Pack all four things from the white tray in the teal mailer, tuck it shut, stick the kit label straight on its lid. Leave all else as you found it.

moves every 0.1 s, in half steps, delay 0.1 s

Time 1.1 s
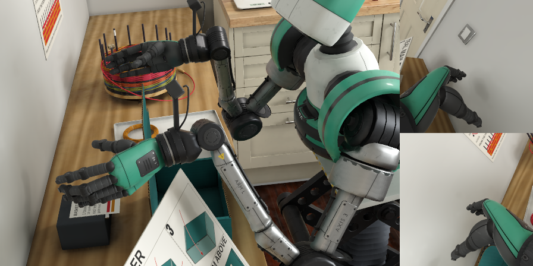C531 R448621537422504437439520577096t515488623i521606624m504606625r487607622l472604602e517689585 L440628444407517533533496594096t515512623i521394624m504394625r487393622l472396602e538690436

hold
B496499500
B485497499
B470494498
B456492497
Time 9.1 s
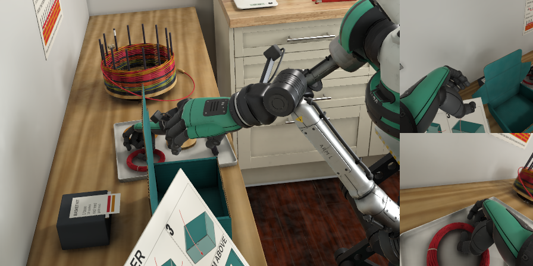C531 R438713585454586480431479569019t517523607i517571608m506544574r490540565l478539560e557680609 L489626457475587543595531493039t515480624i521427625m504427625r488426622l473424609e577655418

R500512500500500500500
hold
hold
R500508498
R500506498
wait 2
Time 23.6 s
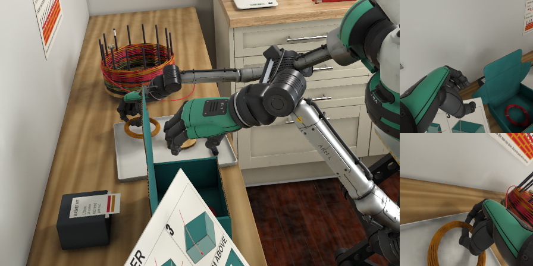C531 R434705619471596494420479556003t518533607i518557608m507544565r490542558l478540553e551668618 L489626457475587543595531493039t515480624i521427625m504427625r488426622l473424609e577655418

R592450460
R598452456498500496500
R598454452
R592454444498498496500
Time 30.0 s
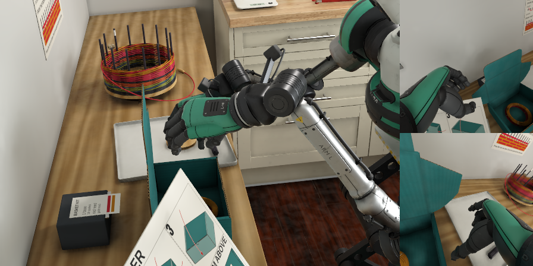C531 R477684560471593475423494564072t515488623i515606624m507544574r490541566l478539560e560681613 L489626457475587543595531493039t515480624i521427625m504427625r488426622l473424609e577655418

R496514614488506506500e564498572
R500528612488506504500e572498568
R504540608486506506500e578494562
R510554600486506506500
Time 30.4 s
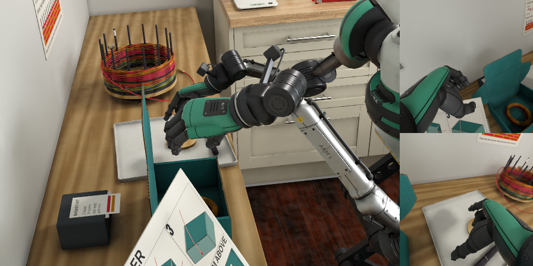C531 R475687582467589469426496567072t515488623i515606624m507544574r490541566l478539560e572681628 L489626457475587543595531493039t515480624i521427625m504427625r488426622l473424609e577655418

R512560592488506506500
R512552576492506504500
R510540556494504504500
R506522530496504502500
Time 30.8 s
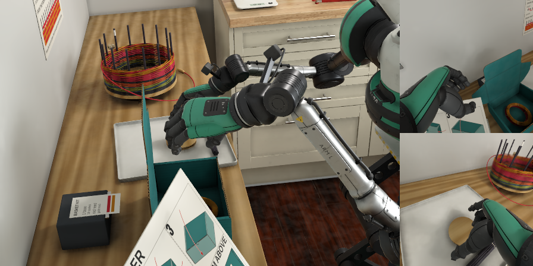C531 R477697600463585462428499570072t515488623i515606624m507544574r490541566l478539560e588680637 L489626457475587543595531493039t515480624i521427625m504427625r488426622l473424609e577655418

hold
hold
R500500500
hold
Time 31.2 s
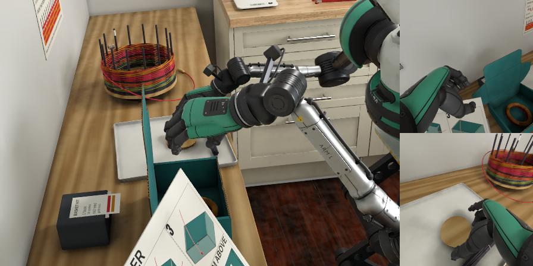C531 R478700604461584462430500571072t515488623i515606624m507544574r490541566l478539560e591680638 L489626457475587543595531493039t515480624i521427625m504427625r488426622l473424609e577655418

hold
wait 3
R490512488
R480526478
R478536476
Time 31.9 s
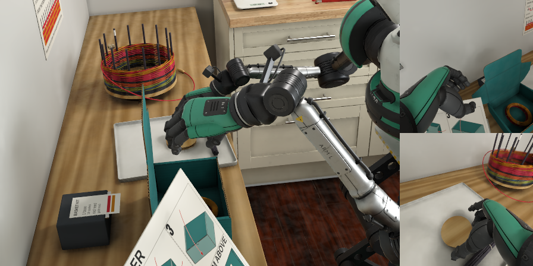C531 R477702603461584462430500571072t515488623i515606624m507544574r490541566l478539560e590680637 L489626457475587543595531493039t515480624i521427625m504427625r488426622l473424609e577655418

R484534484
R490534490
R494530494
R498518496
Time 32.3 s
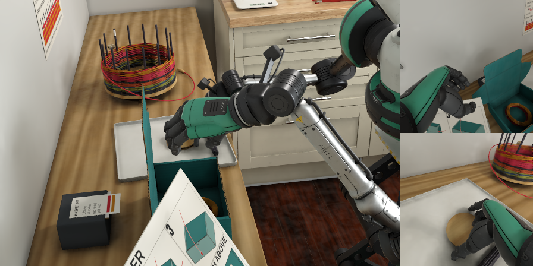C531 R473709600461584462430500571072t515488623i515606624m507544574r490541566l478539560e588683633 L489626457475587543595531493039t515480624i521427625m504427625r488426622l473424609e577655418

hold
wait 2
Rt500503501i500496501
Rt500510502i500490502
Ri500490501
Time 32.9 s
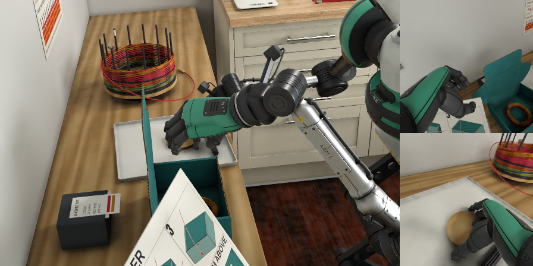C531 R473711599461584462430500571071t515488623i515605624m507544574r490541566l478539560e588684632 L489626457475587543595531493039t515480624i521427625m504427625r488426622l473424609e577655418

Ri500492501
Rt500501500i500498500
Rt500505501i500494501m500500499r500500499l501501499
Rt500510502i500490502m500500497r500500497l501500497
